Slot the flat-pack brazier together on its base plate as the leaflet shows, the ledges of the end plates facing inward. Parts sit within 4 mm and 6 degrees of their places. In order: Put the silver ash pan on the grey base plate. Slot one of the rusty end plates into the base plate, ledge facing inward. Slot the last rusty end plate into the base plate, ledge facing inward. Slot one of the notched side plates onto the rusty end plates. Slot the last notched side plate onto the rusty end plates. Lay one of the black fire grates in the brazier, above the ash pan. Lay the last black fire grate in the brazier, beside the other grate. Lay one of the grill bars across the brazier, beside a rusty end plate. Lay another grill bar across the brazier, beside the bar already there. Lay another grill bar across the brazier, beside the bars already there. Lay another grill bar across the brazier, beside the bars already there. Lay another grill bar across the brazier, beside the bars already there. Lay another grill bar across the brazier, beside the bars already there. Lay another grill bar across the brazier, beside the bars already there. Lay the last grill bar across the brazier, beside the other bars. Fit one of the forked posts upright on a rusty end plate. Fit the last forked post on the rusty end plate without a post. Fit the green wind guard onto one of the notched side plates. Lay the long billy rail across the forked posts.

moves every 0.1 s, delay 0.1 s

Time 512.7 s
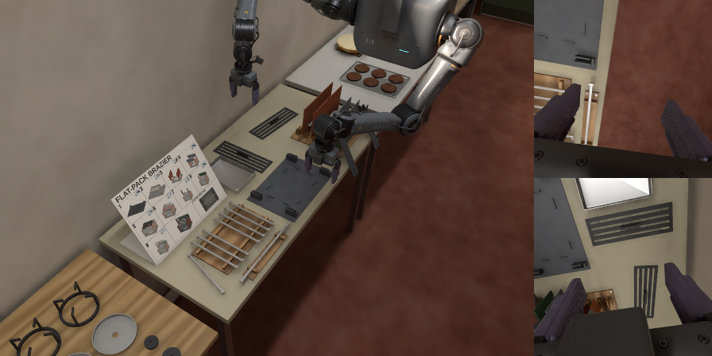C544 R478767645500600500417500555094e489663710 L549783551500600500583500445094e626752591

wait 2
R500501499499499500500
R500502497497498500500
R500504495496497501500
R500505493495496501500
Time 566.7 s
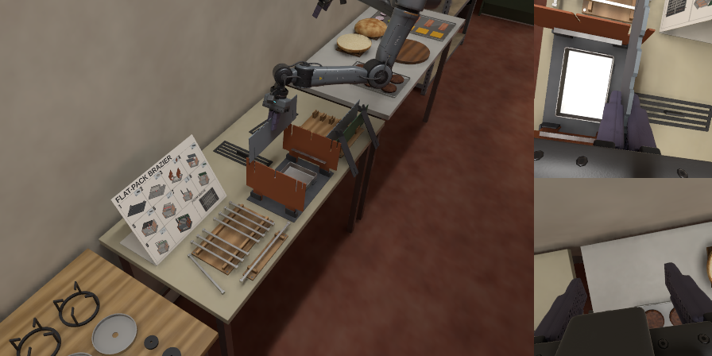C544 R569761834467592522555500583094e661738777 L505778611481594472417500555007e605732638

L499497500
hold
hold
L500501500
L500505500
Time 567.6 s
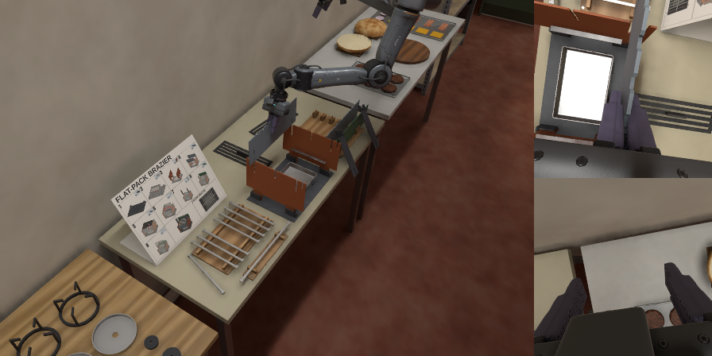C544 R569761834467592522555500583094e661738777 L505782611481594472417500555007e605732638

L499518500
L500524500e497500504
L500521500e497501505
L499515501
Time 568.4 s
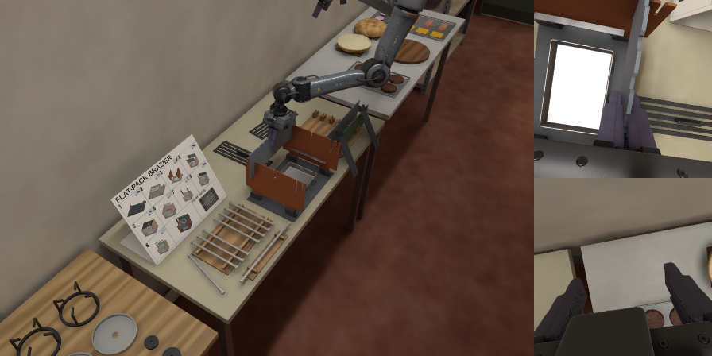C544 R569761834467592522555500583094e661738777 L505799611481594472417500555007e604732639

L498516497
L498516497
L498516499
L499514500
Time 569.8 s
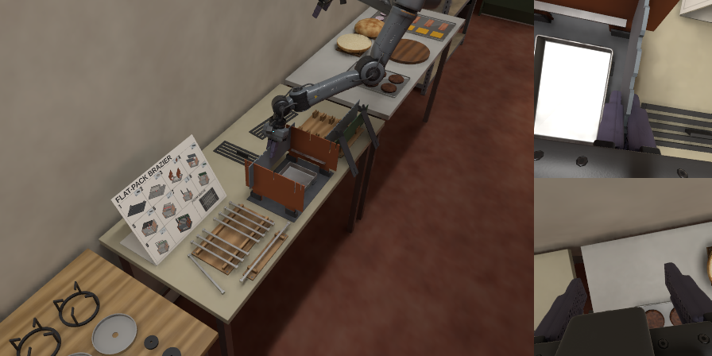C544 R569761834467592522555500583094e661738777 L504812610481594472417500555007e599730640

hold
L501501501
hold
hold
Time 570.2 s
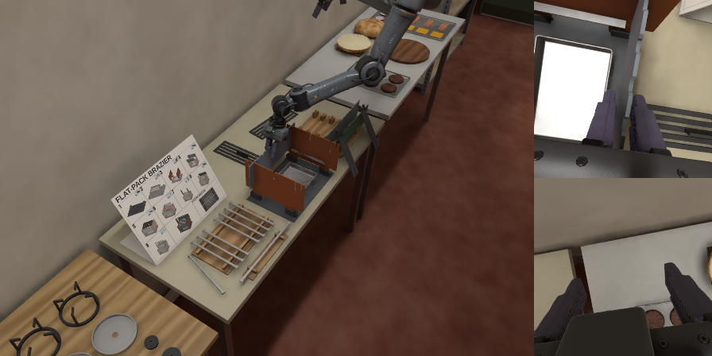C544 R569762834467592522555500583094e661738777 L504812610481594472417500555020e599730640

hold
hold
hold
L501501500
hold
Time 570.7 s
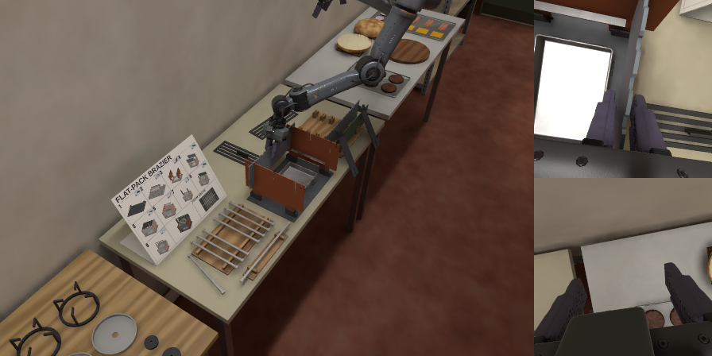C544 R569761834467592522555500583094e661738777 L504812610481594472417500555020e599730640

hold
hold
L501488500
L501474500
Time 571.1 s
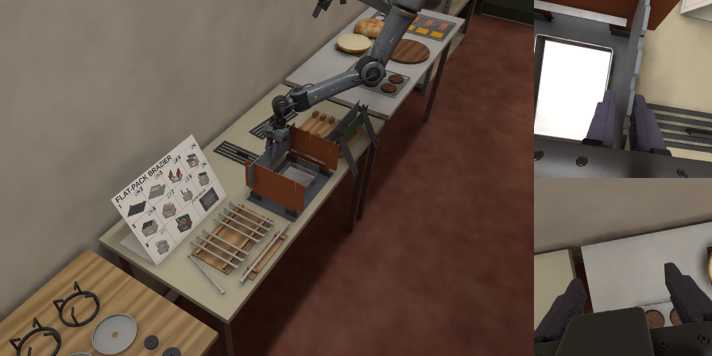C544 R569761834467592522555500583094e661738777 L504812610481594472417500555020e599730640

L501462500
L504457504e513505500
L516465515502500499500
L530479527503500498500
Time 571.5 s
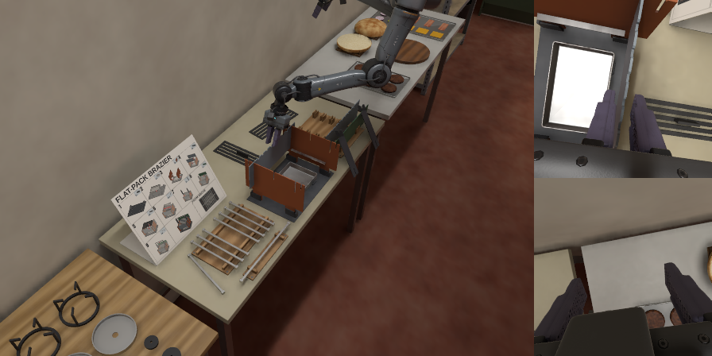C544 R568761833467592522555500583094e660738777 L506794612480594472417499555020e605732639

L539492532504500497500
L541499533504500497500
L541503535504500497500
L541505535505500497500
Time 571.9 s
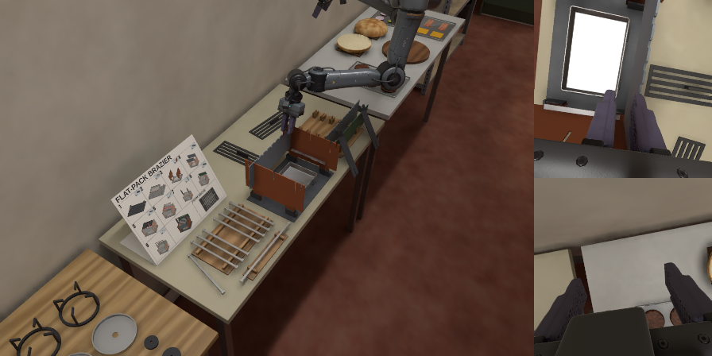C544 R569761834467592522555500583094e661738777 L523791626484596477417499556020e620738643

L540507534505500497500
L539508533505500497500
L539508533505500497500
L540508534504500497500
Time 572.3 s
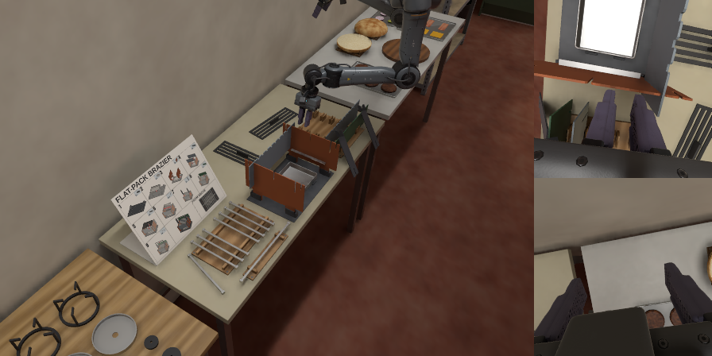C544 R569761834467592522555500583094e661738777 L541794641488598485417498556020e636740649

L540509534504500497500
L539510534505500498500
L539510534505500498500
L540510533504500497500
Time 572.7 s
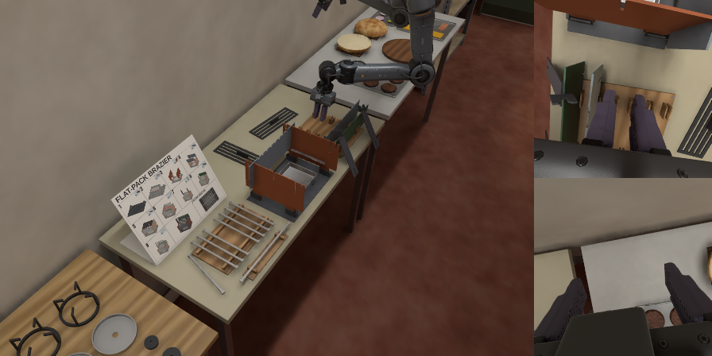C544 R569761834467592522555500583094e661738777 L559798656491599491417498555020e652738652

L539510532504500497500
L539511532505500497500
L539513533505500497500
L536515532504500498500
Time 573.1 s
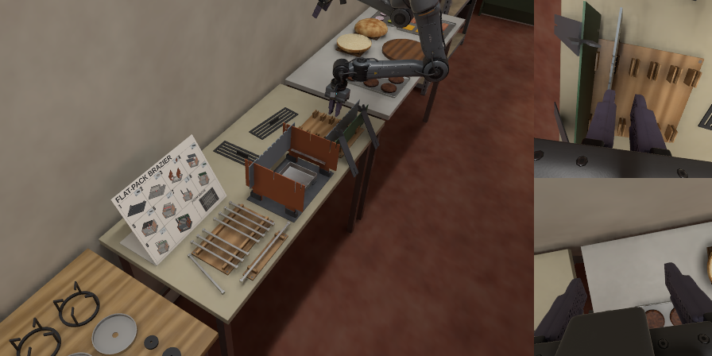C544 R569761834467592522555500583094e661738777 L577803671496600498417498555020e665734653

L528515524503500499500e515493499
L520515516502500499500e509496502
L511510510e504498501
Le501500500
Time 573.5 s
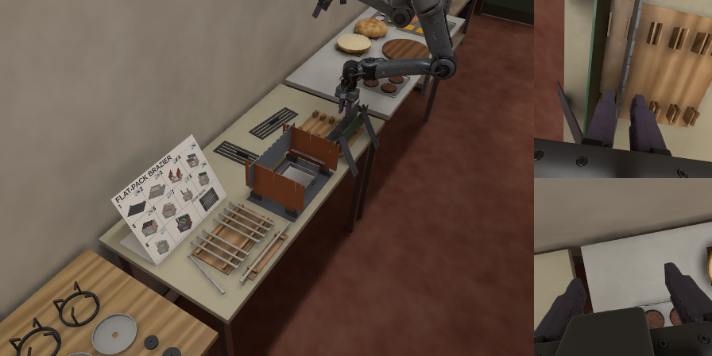C544 R569761834467592522555500583094e661738777 L588809680498600502417497555020e672731652

hold
hold
L499514500
L499530500
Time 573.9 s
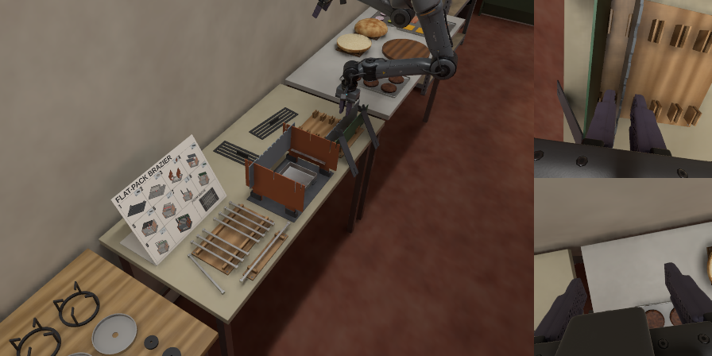C544 R569761833467592522555500583094e661738777 L588810680498600502417497555020e672731652

L499536501
L499536501e489506511
L499532500e489505510
L500526501500500500500e490504508
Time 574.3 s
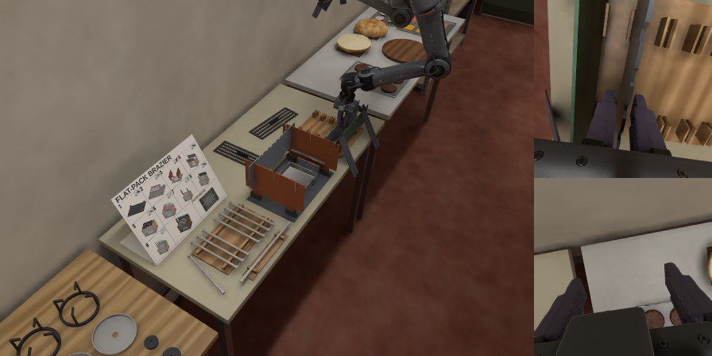C544 R569761834467592522555500583094e661738777 L588826681498600502417497555020e669733657

L500515500e494503504
Le498501501
hold
hold
L500500500500500500480
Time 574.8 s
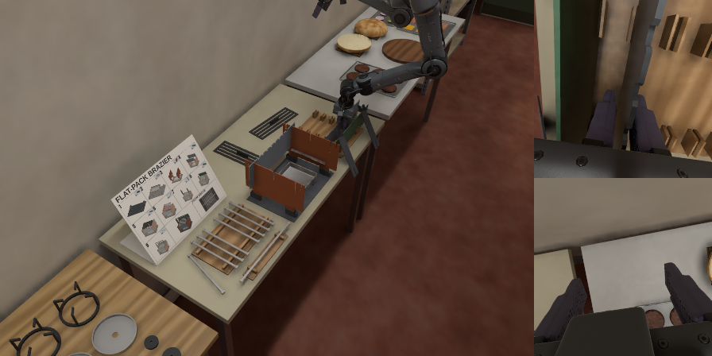C544 R569761834467592522555500583094e661738777 L588831681498600502417497555020e666734659

hold
hold
hold
hold
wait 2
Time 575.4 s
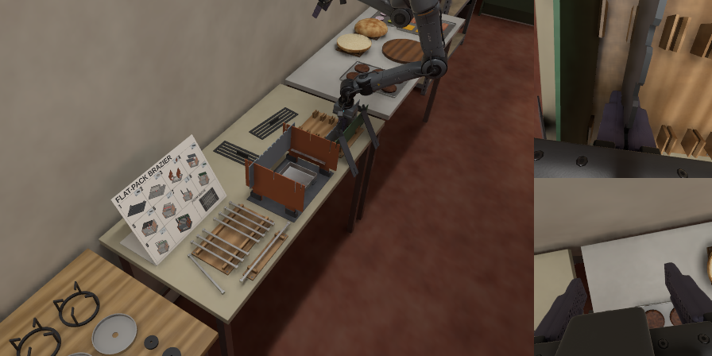C544 R569761834467592522555500583094e661738777 L588831681498600502417497555007e666734659

hold
R497500489500497500500 L501487500
R493500477500493499500 L501472500
R489501467500489499500 L500457498
R486500460499486499500 L499446498
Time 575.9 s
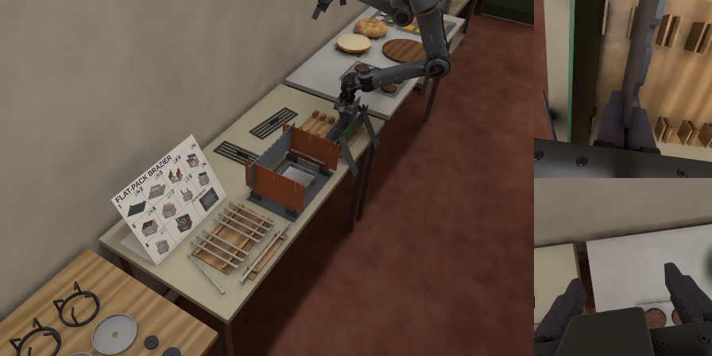C544 R566761827466592519549499587094e663738779 L588824681498600502417497555007e668733658

R485500456499484500500 L499444499
R485500456500483500500 L498454500
R486500456500483500500 L499474501
R486500457500483501500
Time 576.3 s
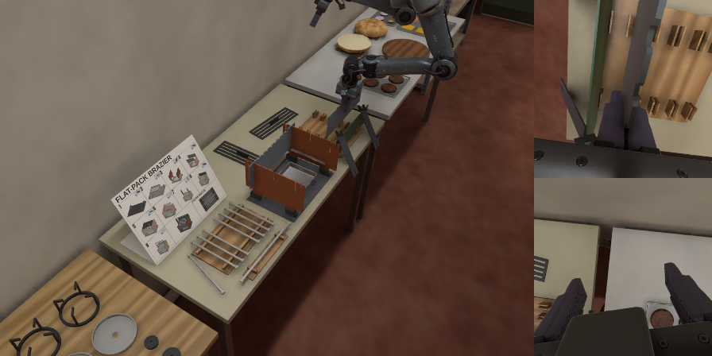C544 R560762807464593511526499597094e664737782 L588803680498600502416497555007e672730650

R486500460499486501500
R489500467499489501500
R493500481
R498500493500498500500 L500497500
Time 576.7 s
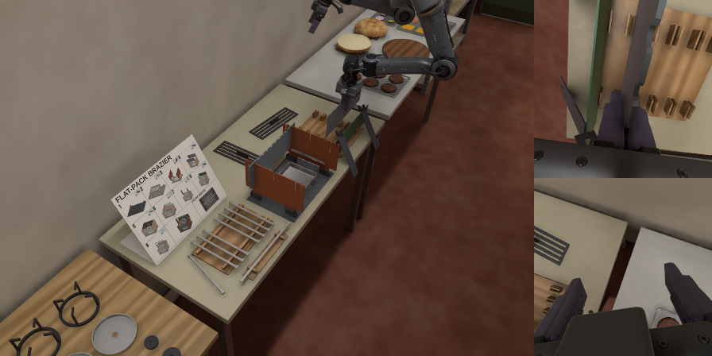C544 R555761792461592503507500600094e663738784 L588803681498600502417498555007e672730650

hold
hold
hold
hold
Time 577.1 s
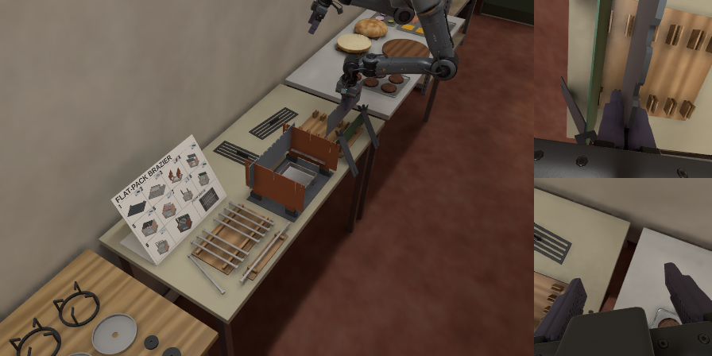C544 R555761791461592503506500600094e662738785 L588803681498600502417497555007e672730650

B501496500
B505484500
B508469499
L498497504500500500500 B511459499
B511457499
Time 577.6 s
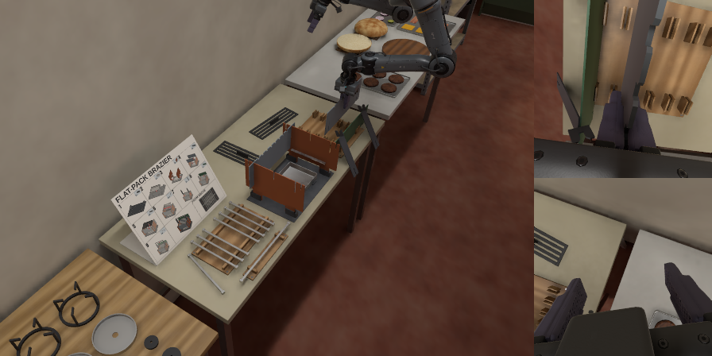C544 R553762798461592503506500600094e661738792 L587803687498600502417497555007e671730657

R499500499 L499498499 B509463500
B506477500
hold
hold
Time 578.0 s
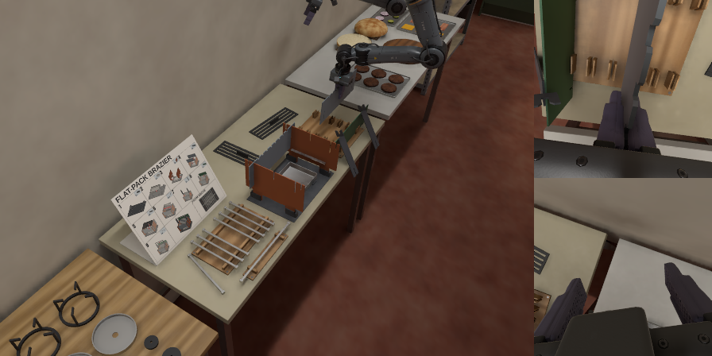C544 R550761815461592503506499600094e658738808 L584803705498600502417498555007e667730672

hold
hold
hold
hold
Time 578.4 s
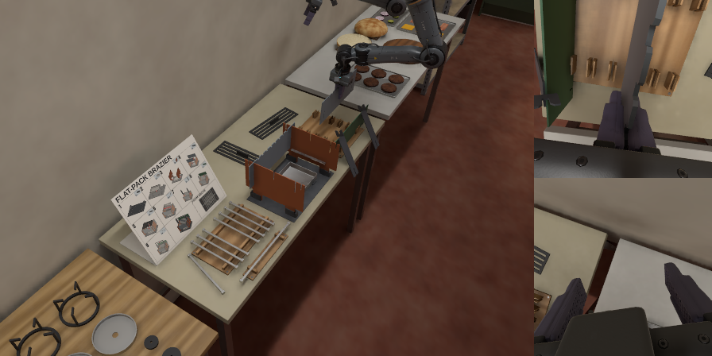C544 R550761814461592503506500600094e658738807 L583803704498600501417498555007e667730672

hold
hold
L499485499
L497471496499500501500
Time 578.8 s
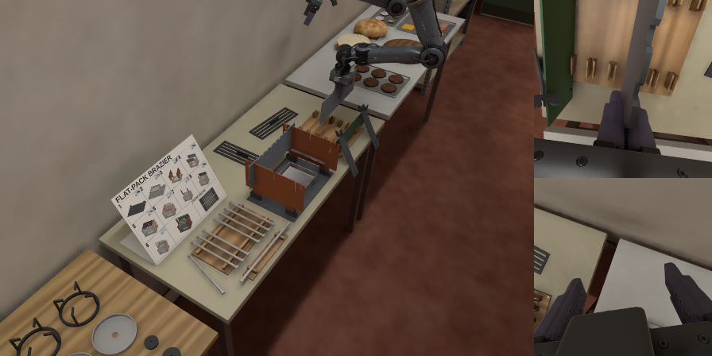C544 R550761814461592503506500600094e658738807 L583803704498600501417498555007e667730672

L491461490498500503500
L485456482497500504500
L478459473497500505500
L473468466496500506500
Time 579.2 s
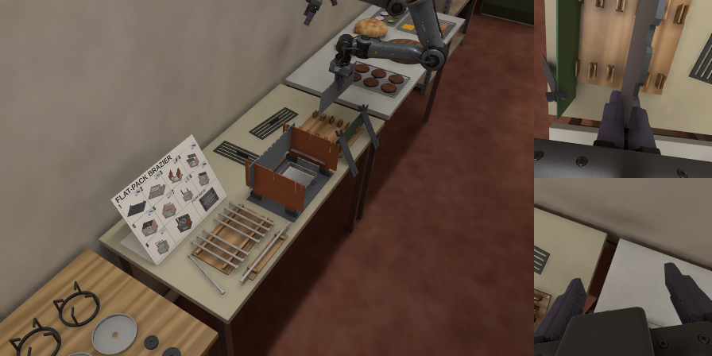C544 R550762814461592503506500600094e658738807 L580788700495600499417496555007e666729665

L469478462495500507500
L466484459495499507500
L466490457496499506500
L467494457497500505500
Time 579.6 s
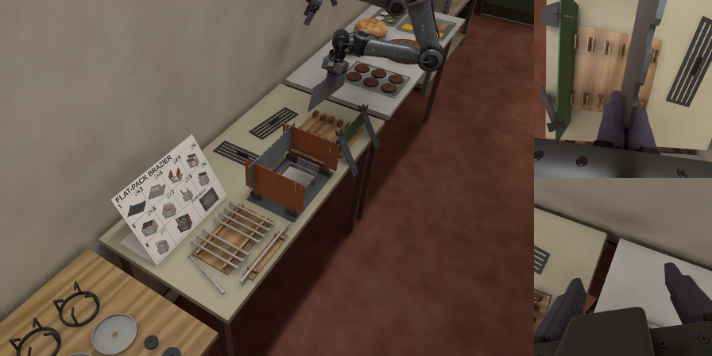C544 R550762814461592503506500600094e658738807 L567778683485599492418492556007e663731668

L469496455497500504500
L471496453498499503500
L475496451
L479497451
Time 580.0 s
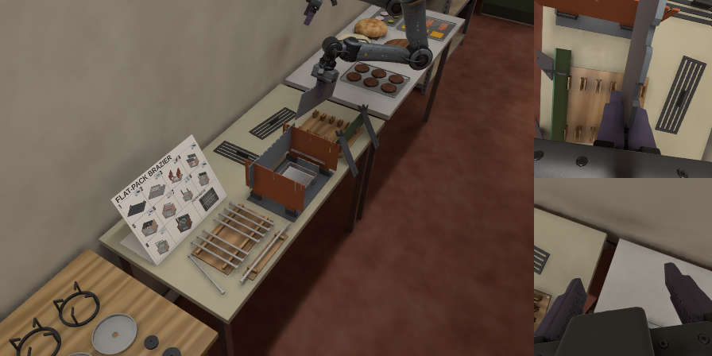C544 R550761814461592503506500600094e658738807 L553777663480597489418489557007e653737681

L483497450499499500500
L487496449500499498500
L490496448502500497500
L493496447502500496500e455501492
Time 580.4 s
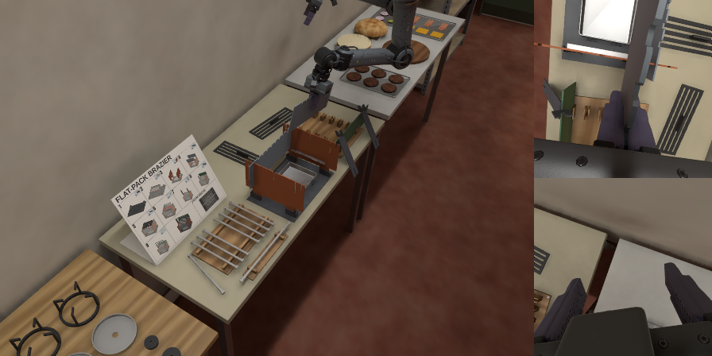C544 R550761814461592503506500600094e658738807 L546777642481598489418491556007e635741687

L498496447502499495500e458498484
L502496447503499494500e461495476
L503497447504500494500e465492469
L503497447503500494500e469490464
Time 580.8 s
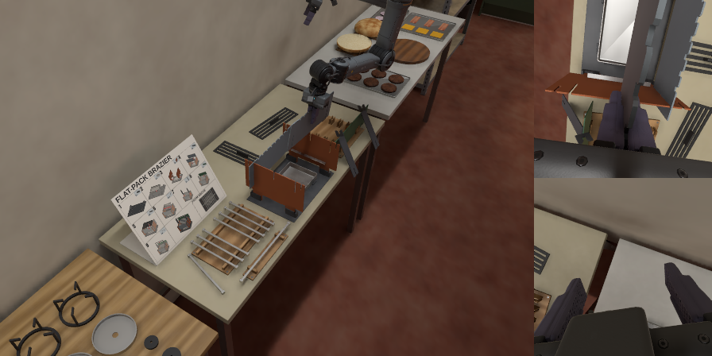C544 R550761814461592503506500600094e658738807 L545776618490599494417495556007e616740681

L503499447502499494500e475488460
L503502450502499495500e480485459
L502506460502500497500e487487467
L501509472e494490476
